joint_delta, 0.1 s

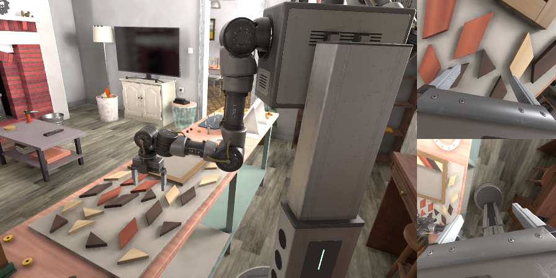R joints 128 6 -85 127 -71 35 -141, 315 -26 551, 0 0 -100, 0 -100 0, 110. L joints -1 -5 74 107 0 -101 -93, 156 558 72, 1 1 -100, -33 -95 -1, 110. Torso joints 902. Base. Camera -700 415 621, 92 -9 -38, -9 -100 4

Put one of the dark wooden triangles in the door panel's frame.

L495499500500502498504500 B500500500
